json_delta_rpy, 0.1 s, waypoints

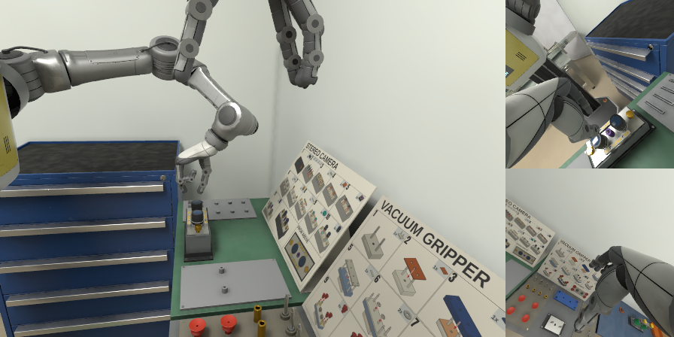R 569 -337 498, 0 0 -100, 100 0 0, 104, tips 9 -10 133, 25 112 135, 7 113 135, -11 113 131. L 515 159 164, -2 0 -100, 99 -17 -2, 14, tips 15 -29 134, 16 -72 135, 7 -47 79, -11 -44 71. Base. Camera 516 -672 509, 19 93 -32, 98 -19 4

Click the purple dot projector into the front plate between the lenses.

{"right": {"position": {"x": 0.4, "y": -0.3, "z": -0.3}, "rotation": {"roll": -0.1, "pitch": -0.1, "yaw": 0.0}}, "left": {"position": {"x": -27.8, "y": 0.1, "z": 38.4}, "rotation": {"roll": -0.5, "pitch": 0.8, "yaw": -0.1}, "thumb": {"thumb_x": -0.2, "thumb_y": -0.1, "thumb_z": 0.0}, "index": {"index_x": -0.4, "index_y": 0.1, "index_z": -0.2}, "middle": {"middle_x": -0.1, "middle_y": 0.0, "middle_z": 1.0}, "ring": {"ring_x": 0.0, "ring_y": 0.0, "ring_z": 0.1}}, "base": {"forward": 0.5, "left": -0.3, "turn_left": 0.0}}
